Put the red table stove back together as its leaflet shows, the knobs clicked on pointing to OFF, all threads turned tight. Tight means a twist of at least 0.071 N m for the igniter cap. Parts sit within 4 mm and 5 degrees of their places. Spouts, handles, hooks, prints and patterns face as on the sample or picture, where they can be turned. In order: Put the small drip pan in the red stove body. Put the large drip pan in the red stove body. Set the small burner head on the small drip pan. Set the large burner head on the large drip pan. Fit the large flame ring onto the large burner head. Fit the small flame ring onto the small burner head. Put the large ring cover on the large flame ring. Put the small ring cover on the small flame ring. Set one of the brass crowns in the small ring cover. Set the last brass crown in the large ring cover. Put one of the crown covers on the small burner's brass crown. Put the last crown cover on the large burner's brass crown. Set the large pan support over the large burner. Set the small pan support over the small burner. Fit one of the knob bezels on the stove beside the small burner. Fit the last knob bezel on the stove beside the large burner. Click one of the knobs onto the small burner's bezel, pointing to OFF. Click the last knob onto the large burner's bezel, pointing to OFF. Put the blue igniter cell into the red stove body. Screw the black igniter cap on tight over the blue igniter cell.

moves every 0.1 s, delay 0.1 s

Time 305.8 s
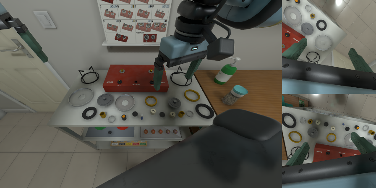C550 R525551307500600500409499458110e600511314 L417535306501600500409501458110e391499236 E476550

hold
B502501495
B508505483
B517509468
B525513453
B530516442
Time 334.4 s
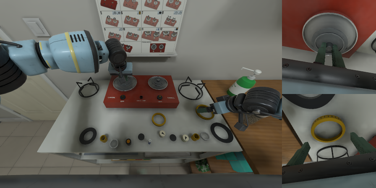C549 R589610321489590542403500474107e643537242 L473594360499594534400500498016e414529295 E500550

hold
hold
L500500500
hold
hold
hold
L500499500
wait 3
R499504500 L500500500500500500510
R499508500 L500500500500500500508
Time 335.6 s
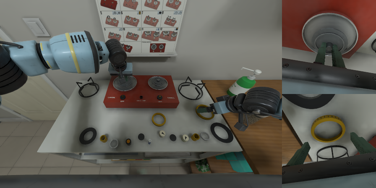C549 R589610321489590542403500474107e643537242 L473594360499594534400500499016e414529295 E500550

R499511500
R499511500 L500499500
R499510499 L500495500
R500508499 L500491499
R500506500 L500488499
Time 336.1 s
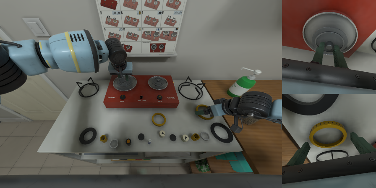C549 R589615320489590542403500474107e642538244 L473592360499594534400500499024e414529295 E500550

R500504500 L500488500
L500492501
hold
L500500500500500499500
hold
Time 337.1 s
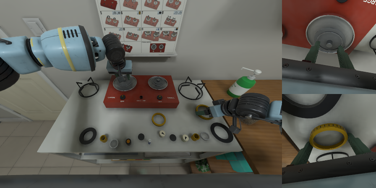C549 R589617320489590542403500474092e642539244 L474589355501594535400501501060e410527293 E500550

L503506465502505500526e486494494
R500498500 L504507459503506500500e483498493
R500493500 L504508455502506500500e484498493
R498485501 L504509452502507499500e485499493
R492477503 L504509451502507499500e487500494
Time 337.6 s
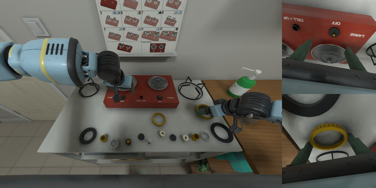C549 R589615320489590542403500474092e642539244 L476593335505592539401500511086e403525290 E500550

R484471506 L504511452502507500500
R473468510 L503511457502506500500
R463469513e487483530 L503512462502506499500
R456473515e482482538 L502511473501504499500
R453476517e475482542 L501510484501503500500
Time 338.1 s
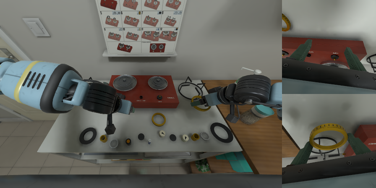C549 R575600325489590542403500474092e639534252 L478599312510590542403500523086e399528288 E500550

R451480517e472484542 L501507492500502500500
R451482517e467484541
R450484517501499501500e466484537
R449486518e461486536
R449487518
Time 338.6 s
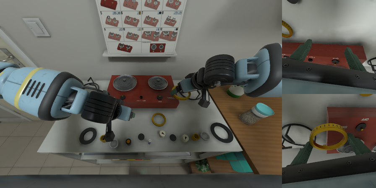C549 R545589335488590542404500474092e617523278 L478601309511590542403500525086e399529289 E500550

R449488518
R449491517
R448492517
R449493518
R448494518e448497519
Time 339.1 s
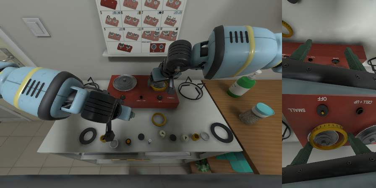C549 R519584344488590542404500474092e597520291 L478601309511590542403500525086e399529289 E500550

R448496518
R449498518501500500500
R448501518
R449503518
R454508516
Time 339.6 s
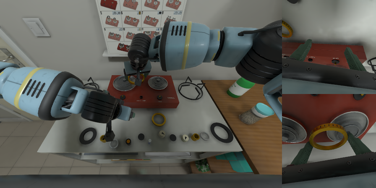C549 R490584354488590542404500474092e568522299 L478601309511590542403500525086e399529289 E500550

R460513514
R473515510
R486514506
R496509503
hold
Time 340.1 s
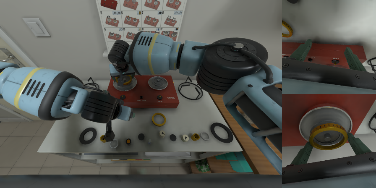C549 R474591360488590542404500474092e546531298 L478601309511590542403500525086e399529289 E500550

hold
hold
R501500500
R502501501
R502501501
R502501502
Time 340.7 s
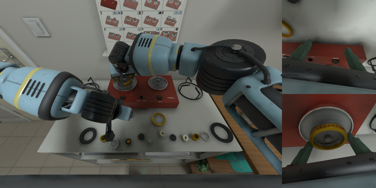C549 R475592360488590542404500474092e546531298 L478601309511590542403500525086e399529289 E500550

R501502501
R500503500
R500503500
R500503500
R500503500
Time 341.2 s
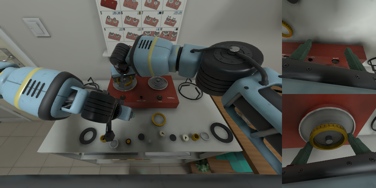C549 R475594360488590542404500474092e546532298 L478601309511590542403500525086e399529289 E500550

hold
hold
R500499500
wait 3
R500500500500500500510
R500500500500500500509
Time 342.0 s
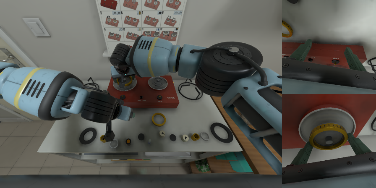C549 R475594360488590542404500474092e546533298 L478601309511590542403500525086e399529289 E500550

hold
hold
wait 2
R500498500
R500493500
R504489498
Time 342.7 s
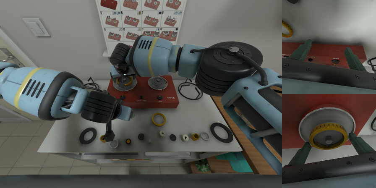C549 R475593360488590542404500474101e546533298 L478601309511590542403500525086e399529289 E500550

R514488495
R525490491
R536494487
R543498483500499500500
R546500481
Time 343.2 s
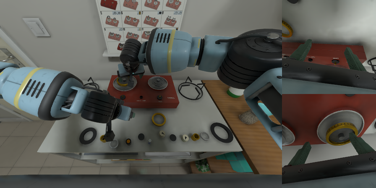C549 R490588355488590543404500473101e565526299 L478601309511590542403500525086e399529289 E500550

R547502480499498500500
R547503479
R547504479 L502500500
R548505479499499499500e546496484 L508501500
R547506478499498499500e545497481 L516502500
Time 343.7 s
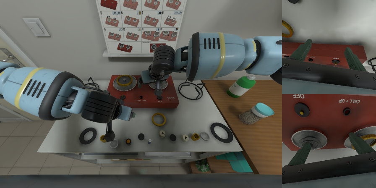C549 R517590343487590542404500471101e593523294 L480601309511590542403501525086e400530290 E500550

R546506478500498500500e545501478 L525503500
R547507477e546502474 L532504499
R546506477500499500500 L540505499
R546507477499498500500 L546506500
R545508477 L549508500e552508510
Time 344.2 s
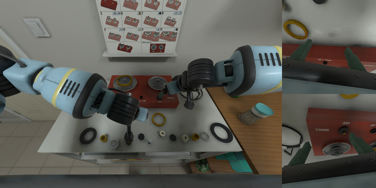C549 R539593332486590542405500468101e613525282 L496603309511590542403500525086e415532295 E500550

R544508476500499500500 L549508500e550508507
R544508475500499500500 L545509499e547510503
R544509474500499499500 L537510499e539510500
R543509474500499499500 L526510500501500500500
R543511473499499500500 L514510500
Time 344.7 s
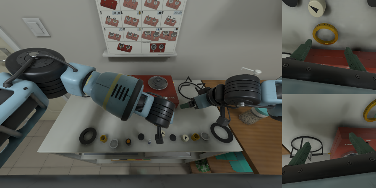C549 R564598318485590542406500466101e634530260 L520608309511590542403500525086e440536299 E500550

R542512473499498500500 L505505500
R541512472
R540512471500499500500
R539513471500499500500
R535514473500499499500
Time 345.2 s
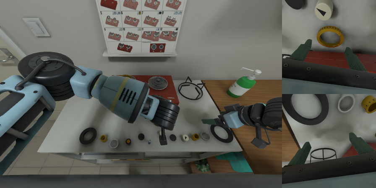C549 R587604303483590541407500463101e646540228 L522610309511590543403500525086e444539298 E500550

R527514476
R518513483499499500500 L500500500
R511510490
R504505496500500500500
R501501499
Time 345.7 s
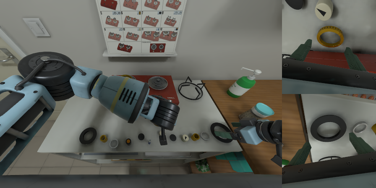C549 R598610293483590540408500462101e646545207 L522610309511590543403500525086e444539298 E500550

hold
hold
L500505500
L500510501
L500513501
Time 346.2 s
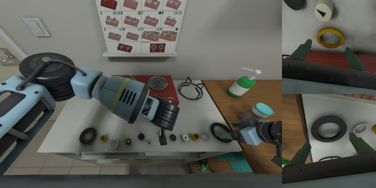C549 R598610293483590541408500462101e646545207 L522612309511590543403500525086e444539298 E500550

L500512500
L500509500
L500506500
L500503500
L500501500
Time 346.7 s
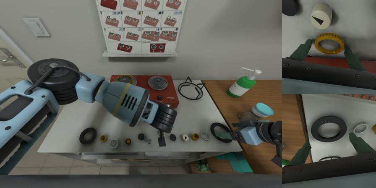C549 R598610293483590541408500462101e646545207 L522617309511590543403500525086e445543298 E500550

hold
hold
L500500500500500500479
hold
hold
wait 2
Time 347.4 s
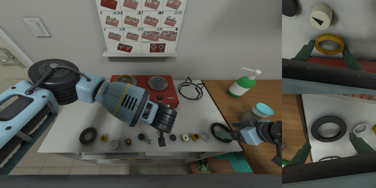C549 R598610293483590541408500462101e646545207 L522617309511590543403500525073e445543298 E500550

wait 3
L500497500
L500491500
L500483500e497487501
L500475500e499482500
L500467503e496480500
L500461507e493479500
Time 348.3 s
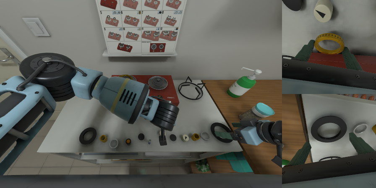C550 R598610293483590541408500462101e646545207 L522610309511590543403500525073e444538298 E500550

L500460515e494478499
L501461526e496478498
L502468536e496483498
L502476542
L502483546
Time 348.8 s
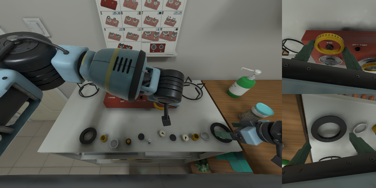C549 R598611293483590541408500462101e646545207 L523590321511590542403500525073e441528298 E500550

L502489548
L503494549
L503500550e516508500
L502506547e520509500
L501511541e519512499
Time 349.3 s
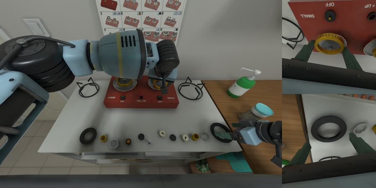C549 R598610293483590541408500462101e646545207 L524585349511590542403500525073e448531298 E500550

L501513529501500500500
L501515518
L501513508
hold
hold
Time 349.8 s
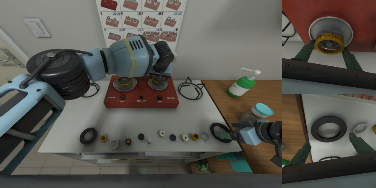C549 R598611293483590541408500462101e646545207 L524592361511590542403500525073e453536297 E500550

hold
hold
L500501499
L499502498
L499503498
L499503499
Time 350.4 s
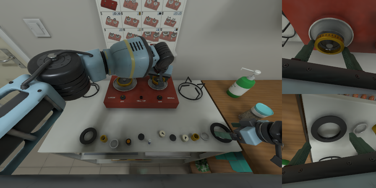C549 R598611293483590541408500462101e646545207 L524593361511590542403500525073e452537297 E500550

L500503500
L500503500
L500503500
hold
hold
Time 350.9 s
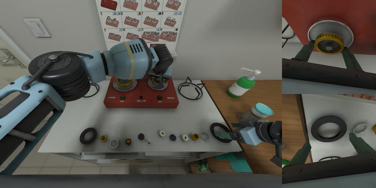C549 R598611293483590541408500462101e646545207 L524594361511590543403500525073e452537298 E500550

L500500500
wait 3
R499496499500503500509 L500500500500500500510
R498494499500507500500 L500500500500500500509
R498499499501508500500
R499506499501508500500
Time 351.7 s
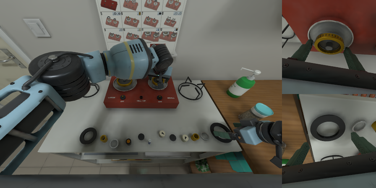C549 R598610293486590542405500468110e646545207 L524594361511590543403500525082e452538298 E500550

R499506499500505500500 L500496500
L500491500
L500488500
L500489500
L500493500
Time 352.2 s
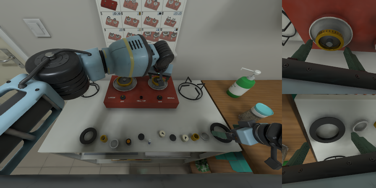C549 R597611293489590543403500474110e646545208 L524590360511590543403500525082e452536298 E500550

hold
hold
hold
R500505500
R500510499
R500512499
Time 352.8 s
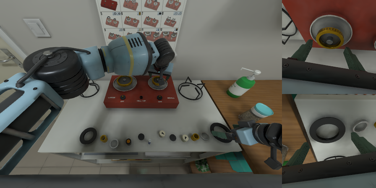C549 R597612293489590543403500474110e646545208 L524589360511590543403500525082e452535298 E500550

R500511500
R500508500
R500506500
hold
hold
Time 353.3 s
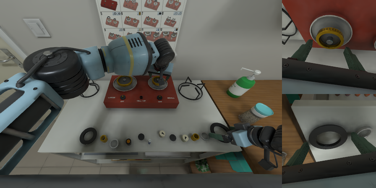C549 R597617293489590543403500474110e646544210 L524589360511590543403500525082e452535297 E500550

hold
R500500500500501501479 L495498496500501500508
L490497492500503500500
R500500500500500500500 L482497486500506500500
L476499481500508500500
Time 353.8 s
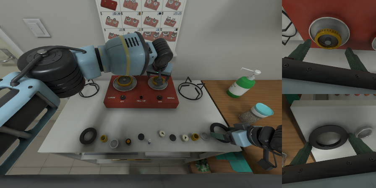C549 R597618293488589543403499475095e646544210 L521588358513590542404500528090e444534298 E500550

L469501476500510500500e454494501
R500499500 L465503471499512500500e447495497
R499494500 L461505468499513500500e444497493
R497487501 L460506467499514500500
R491482505 L459506467500514500500
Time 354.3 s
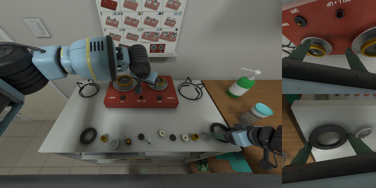C549 R597617293488590543403500474095e646544210 L504590345520590539411500545090e421532297 E500550

R483479510 L459508466500514500500
R473477516 L459508466499514500500
R465479520 L459508467499513500500e452502475
R460481522 L460509467499513500500e455501472
R457483523 L459509466499514500500
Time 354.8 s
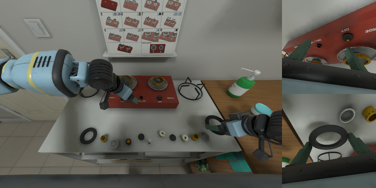C549 R586606299488590543403500474095e647542224 L482593326530589533426500567090e393534286 E500550

R456484524 L458509467500514500500
R455486524 L459511466500514501500
R456487524 L460511467500514501500
R456488525 L460511468499513500500
R456489525e466487550 L460513467499513500500
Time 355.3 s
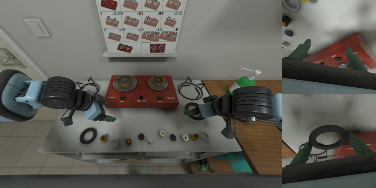C549 R562597312489590543403500474095e636534257 L460599307537590524446499584090e370538264 E500550

R456490524e463485544 L461514468500513500500
R455490524 L463516470500513500500
R456491524 L469517474500512500500
R455492525 L478516481500509501500
R455492525 L487513490500506501500
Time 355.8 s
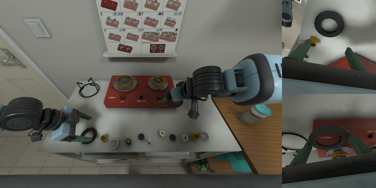C549 R537592326489590543403500474095e615529282 L440607290542589514468500595090e357541237 E500550

R455493525 L494508496
R456494525e454495522
R456493525
R456494524
R455495524
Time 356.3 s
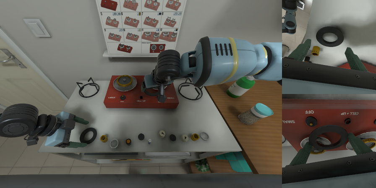C549 R512589339489590542403500474095e590527295 L436611287542590512473500596090e356542233 E500550

R455496525
R455497525
R455499525
R459501523
R464503520
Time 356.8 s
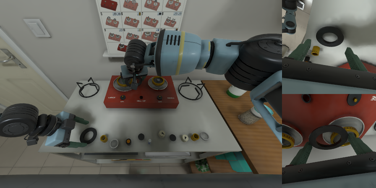C549 R487587353489590542403500474095e563529300 L436611287542590512473500596090e356542233 E500550

R474506515
R485508510
R494506505501500500500
hold
hold
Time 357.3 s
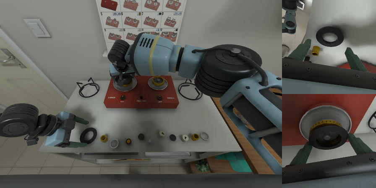C549 R474590360488590542403500474095e547534299 L436611287542590512473500596090e356542233 E500550

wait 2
R501500501
R502501502
R502502502
R502502502
R501502501
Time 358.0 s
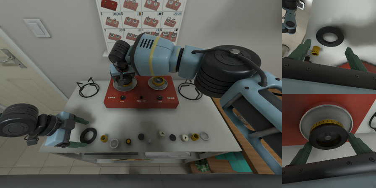C549 R475591360488590542403500474095e547534299 L436611287542590512473500596090e356542233 E500550

R501503500
R500504500
R500504500
hold
hold
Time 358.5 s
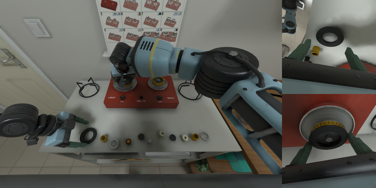C549 R475593361488590543403500474095e547535299 L436611287542590512473500596090e356542233 E500550

R500500500
hold
hold
R500501499
R500502499
R500502500
R500500500500500500500
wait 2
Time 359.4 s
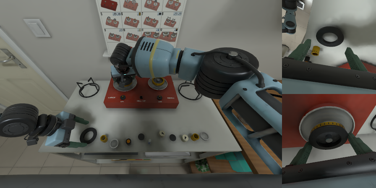C549 R475593361488590543403499474095e548536299 L436611287542590512473500596090e356542233 E500550

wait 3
R500500500500500499510 L500504500
R500500500500500499509 L501508500
L501510500
R500499500 L500510500
R500495500 L500509500
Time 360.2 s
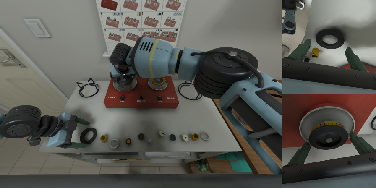C549 R475593361489590543403500474104e547535299 L437614287542590512473500596090e356543234 E500550

R500491500 L500508500
R500489500 L500506500
R500490500 L500504500
R500494500
hold
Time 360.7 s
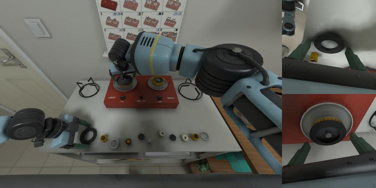C549 R475589361489590543403500474104e547533299 L437618287542590512473500596090e356544235 E500550

hold
R505498497500502500460 L500500500500500500479
R511497492500505500460
R518498487500509500460
R524500481500512500460
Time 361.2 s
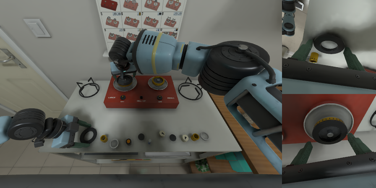C549 R478588359490590543403500478086e550532299 L437618287542590512473500596076e356544235 E500550

R530502476500515500469
R534504473500517500500 L500499500
R536505471499518500500 L500494501
R537505471499518500500 L502487502
R537505470500518500500 L508481506500498500500
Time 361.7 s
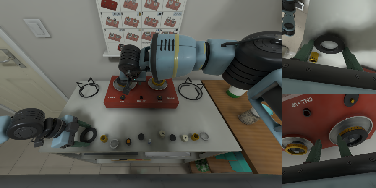C549 R494589346503590544400500506040e565528300 L437617287542590512473500596075e356544235 E500550

R537506470500519500500 L514478511500495500500
R537507471499519499500 L522477519500492500500
R536507471499518499500 L529478525500490500500
R536507470499518500500 L534479529500488500500e520492546
R537507470499518500500e522499495 L537481530500487500500e524490548
